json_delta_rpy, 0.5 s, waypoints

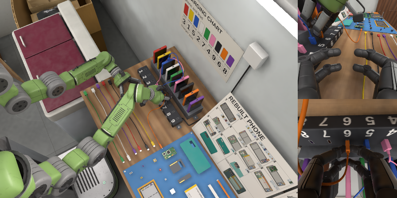R 686 -14 71, 65 -1 -76, 0 100 -1, 2, tips 18 -8 145, 18 10 145, -18 4 147, -18 -5 146. L 556 71 49, 23 -93 -27, -97 -23 -1, 24, tips 18 20 131, 18 -20 131, -18 -20 131, -18 20 131. Base. Camera 366 -433 1172, 19 37 -91, 87 -49 -2

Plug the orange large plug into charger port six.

{"right": {"position": {"x": -0.2, "y": -1.1, "z": -18.7}, "rotation": {"roll": -0.2, "pitch": 0.5, "yaw": 0.0}, "grip": 0.00, "thumb": {"thumb_x": 0.4, "thumb_y": 29.3, "thumb_z": -19.0}, "index": {"index_x": 0.0, "index_y": -40.8, "index_z": -29.2}, "middle": {"middle_x": 0.0, "middle_y": -42.0, "middle_z": -34.0}, "ring": {"ring_x": 0.0, "ring_y": 41.9, "ring_z": -34.0}}, "left": {"position": {"x": 1.4, "y": 0.0, "z": -0.7}, "rotation": {"roll": 0.0, "pitch": 0.1, "yaw": 0.0}, "thumb": {"thumb_x": 0.0, "thumb_y": -0.1, "thumb_z": 0.0}, "index": {"index_x": 0.0, "index_y": 0.2, "index_z": -0.1}, "middle": {"middle_x": 0.0, "middle_y": -0.1, "middle_z": -0.1}, "ring": {"ring_x": 0.0, "ring_y": -0.7, "ring_z": -0.1}}}
